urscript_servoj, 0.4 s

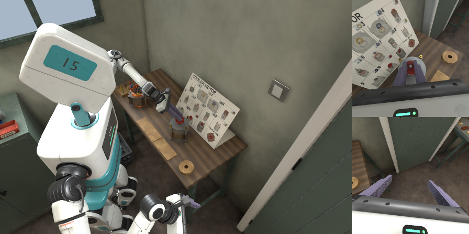R joints 34 57 -19 131 -128 95 41, 489 -297 1022, 61 3 -79, 4 -100 0, 128. L joints 93 91 -106 139 -132 52 53, 440 313 958, 65 -11 -76, -16 -99 0, 22. Torso joints 383. Camera 398 -547 1891, 1 68 -73, 100 -2 0
servoj([0.5890, 0.9943, -0.3271, 2.2836, -2.2345, 1.6597, 0.7193]) # right
rq_move(0) # right
servoj([1.6168, 1.5866, -1.8481, 2.4318, -2.3057, 0.9161, 0.9272]) # left
rq_move(210) # left
set_torso([0.383])

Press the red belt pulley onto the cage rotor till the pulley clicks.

servoj([0.5980, 0.9868, -0.3359, 2.2764, -2.2387, 1.6641, 0.7172]) # right
servoj([1.5689, 1.5680, -1.8812, 2.4059, -2.3876, 0.8692, 0.9699]) # left
rq_move(255) # left
